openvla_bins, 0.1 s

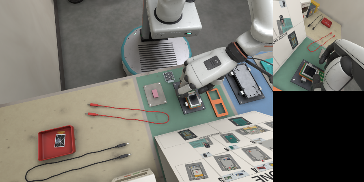R 214 11 590, -1 46 89, -97 22 -12, 22, tips 24 36 154, 24 97 156, 9 62 105, -14 57 93, -31 55 84. Camera 605, 1 -35 -94

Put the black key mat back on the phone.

118 115 131 118 129 128 38 128 128 128 128 128 128 128 128 128 128 128 128 128 128 128
